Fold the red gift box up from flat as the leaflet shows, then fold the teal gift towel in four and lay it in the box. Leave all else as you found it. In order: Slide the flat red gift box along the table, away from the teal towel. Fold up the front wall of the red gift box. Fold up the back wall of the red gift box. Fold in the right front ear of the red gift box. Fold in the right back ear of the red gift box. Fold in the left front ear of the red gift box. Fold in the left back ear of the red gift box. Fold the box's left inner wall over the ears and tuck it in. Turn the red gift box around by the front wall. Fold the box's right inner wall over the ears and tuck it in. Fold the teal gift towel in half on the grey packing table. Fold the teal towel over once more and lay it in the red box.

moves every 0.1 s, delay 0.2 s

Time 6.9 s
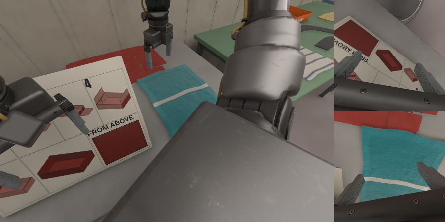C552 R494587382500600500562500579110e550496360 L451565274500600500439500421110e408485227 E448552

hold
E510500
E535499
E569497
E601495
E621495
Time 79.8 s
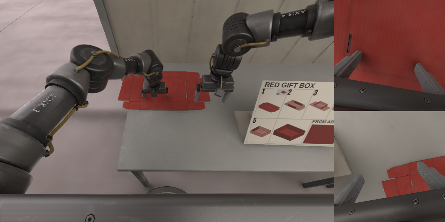C555 R549625349500600500400500500110e597527323 L485662387500597525600500499110e448566330 E500555

L499506482
L500506488
L500506493
hold
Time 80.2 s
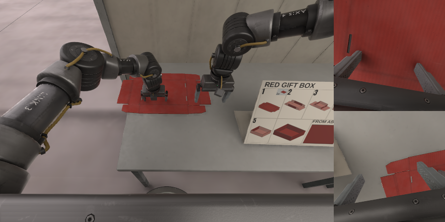C555 R549624349500600500400500500110e597527323 L485662381500597525600500499110e443565330 E500555

hold
L500506484
L500506472
L499506464
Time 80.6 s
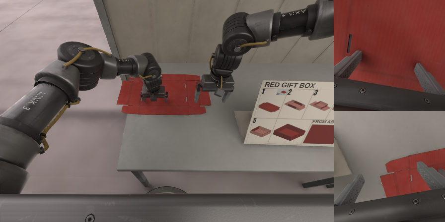C555 R548625349500600500400500500110e596527322 L485662379500597525600500499110e442564330 E500555

L498506464
L499506463
L499506463
L499506463
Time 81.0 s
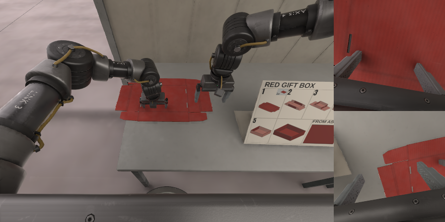C555 R549624349500600500400500500110e597527323 L485662366500597526600500499110e435564331 E500555

L499506464
L499506463
L499506463e498504499
L499506463e499502500
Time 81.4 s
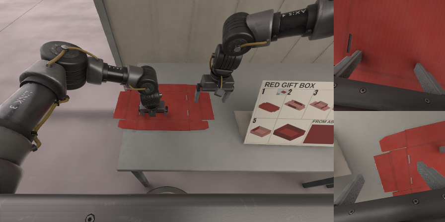C555 R549624349500600500400500500110e597527323 L484662353500597526600500499110e432564330 E500555

L499506464e502505499
L499506464e502508499
L499506463e503508499
L499506463
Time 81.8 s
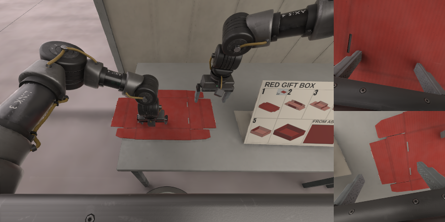C555 R548625349500600500400500500110e596527322 L484662340500597526600500499110e432565330 E500555

L499506463
L499506463
L499505463
L500505463e520500500
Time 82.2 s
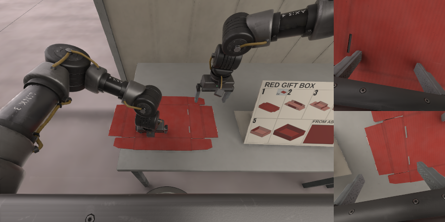C555 R548625349500600500400500500110e596527322 L484662327500597525600500499110e435566330 E500555

L499505466e523496500
L499505476e517496500
hold
hold
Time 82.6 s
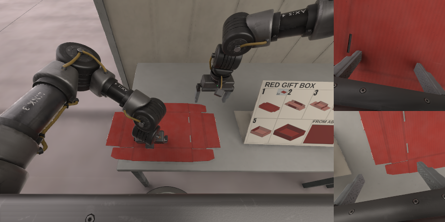C555 R548624349500600500400500500110e596527323 L484662316500597525600500499110e442565330 E500555

L499506497
hold
R497502497500504500500 L499500498
R493506490500510500500 L498490500
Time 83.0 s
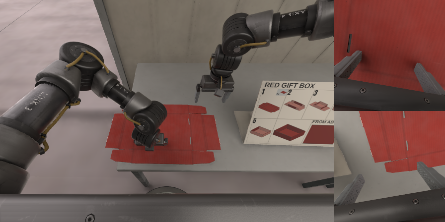C555 R549625349500600500400500500110e596527322 L484662315500597525600500499110e443565330 E500555

R489509484500515500500 L498485503498496499500
R487510481500518501500 L499487506497490497500
R487510481501519501500 L500494507496484496495
R488511482500518500500 L500497508495481495500
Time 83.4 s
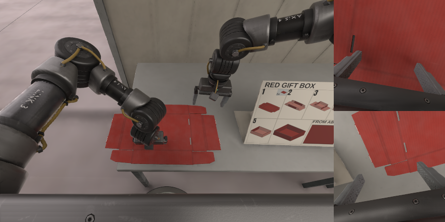C555 R545628344499600500401499517110e596530323 L484658316500597523600499504110e441561330 E500555

R487511482500518500500 L500498507495480495493
R487511482500518500500 L500498507495480495500
R487510482501518501500 L500499507495481495497
R488510481500518501500 L501498507495481495500
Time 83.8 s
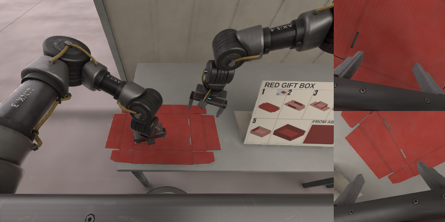C555 R541631338499600501407499538110e594533325 L484658319501598518596494527103e436561330 E500555

R488511481500518501500 L501498507495481495500
R487511482500518500500e487508505 L501498508495481495500
R487511482500518500500e485507505 L500498508495481495495e486500499
R487511482500519500500 L500498508495481495500e486499499
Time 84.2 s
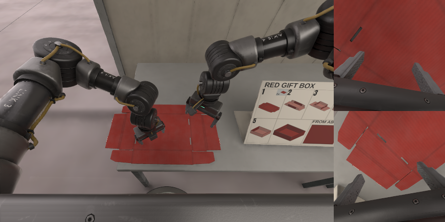C555 R535636330499600502421498561110e590538327 L484657322504599511584490553100e429562330 E500555

R487510481500519501500 L501497507495481495500
R488510481500518501500 L501497507495481495500
R488511481500518500500 L501498507495481495495
R488511482500518500500 L501498508495481495500
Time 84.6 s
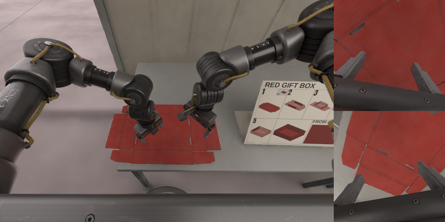C555 R531640323499600502438497578110e584541328 L484656325509599506567490573095e424562330 E500555

R487510482500518500500 L500498508495481495500
R487510482500518501500 L500498508495481495500
R487510482501518501500 L501498508495481495495
R488511481501518500500 L502498508495481495500
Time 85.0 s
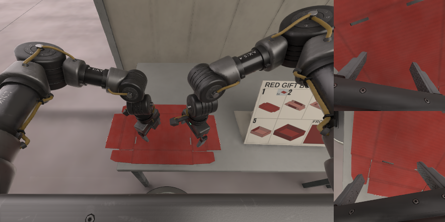C555 R526644316499600503459497591110e578546330 L485655328514599502546491589090e419564329 E500555

R488511481500518500500 L502497508495481495500
R488511481500518500500 L501497508495481495500
R488510482500518501500 L500497508495481495495
R488510482500518501500 L501498508495481495500e487504496
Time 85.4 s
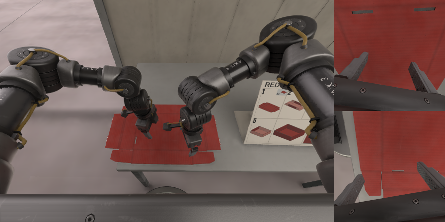C555 R521648309500600504482496598110e570551331 L485654331520598500521496598085e414566327 E500555

R490508486500515500500 L501498507496484496500e490502497
R495505492 Le496500499
R498502497500503500500
hold
